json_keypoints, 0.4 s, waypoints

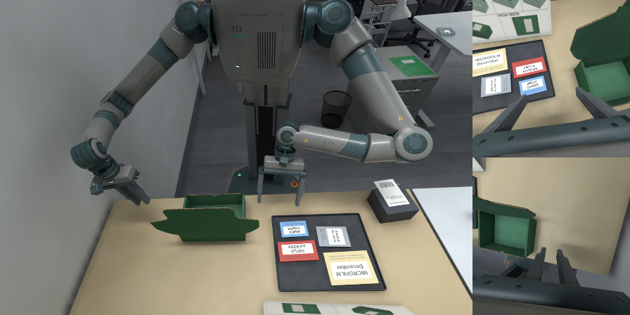R 604 -316 180, -5 20 -98, 24 -95 -21, 28. L 463 152 126, 42 -1 -91, 18 -98 10, 126. Base. Camera 924 197 883, -62 -25 -74, -28 96 -9
{"right": {"points": [609.8, -340.4, 297.0, 598.4, -293.6, 184.5, 610.0, -339.1, 174.6]}, "left": {"points": [411.9, 153.0, 234.6, 475.7, 80.2, 132.9, 449.4, 222.9, 118.8]}, "base": [0.0, 0.0, 0.000]}

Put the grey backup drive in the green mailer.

{"right": {"points": [609.7, -340.2, 296.4, 598.3, -293.4, 183.9, 609.9, -339.0, 174.1]}, "left": {"points": [475.1, 327.6, 214.3, 500.4, 256.3, 96.0, 467.2, 398.2, 93.2]}, "base": [0.0, 0.1, 0.000]}
